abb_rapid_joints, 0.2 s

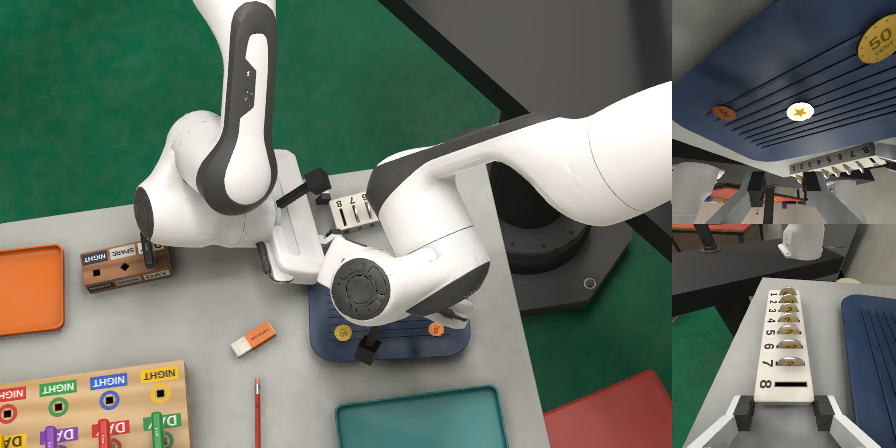R joints 17 54 11 79 34 88 39, 539 24 22, -76 38 -53, 44 90 0, 49. L joints -26 29 43 120 -5 59 41, 539 188 67, -40 -16 -90, 37 -93 0, 31. Camera 938 588 1465, -25 -34 -90, -75 66 -4
T_ROB_R: MoveAbsJ [17.3,54.4,11.3,79.5,34.1,87.9,38.8], vmax, fine, tool0;
T_ROB_R: g_MoveTo 49.3;
T_ROB_L: MoveAbsJ [-26.1,29.1,42.9,119.8,-4.6,59.1,41.2], vmax, fine, tool0;
T_ROB_L: g_MoveTo 30.8;

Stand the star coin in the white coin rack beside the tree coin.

T_ROB_R: MoveAbsJ [17.3,54.6,11.3,79.4,34.0,87.8,38.7], vmax, fine, tool0;
T_ROB_R: g_MoveTo 41.3;
T_ROB_L: MoveAbsJ [-26.1,34.4,41.3,113.5,-0.9,64.4,43.4], vmax, fine, tool0;
